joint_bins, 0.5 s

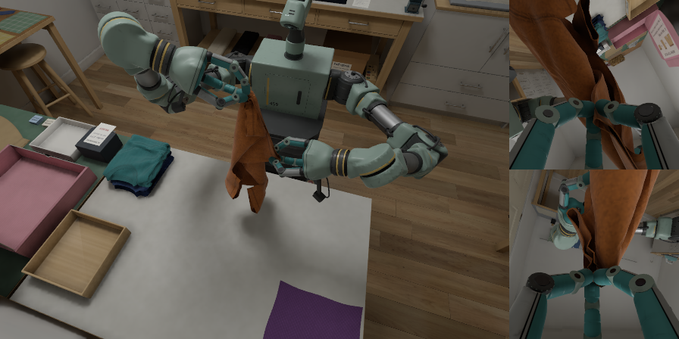R joints 105 14 -27 56 163 -130 -56, 487 -32 514, -17 89 -42, -97 -8 24, 0, tips 0 -10 143, 7 3 143, -7 1 142. L joints 97 39 -67 85 -60 83 18, 501 48 347, -14 -92 -37, 99 -15 0, 0, tips 0 10 143, 5 -3 142, -5 -4 142. Torso joints 258. Base. Camera 911 119 863, -56 -17 -81, -28 96 0

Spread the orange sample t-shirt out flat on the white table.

129 129 128 127 130 127 129 42 128 128 128 128 128 128 128 128 128 148 138 126 140 110 120 139 40 128 128 128 128 128 128 128 128 128 128 128 128 128
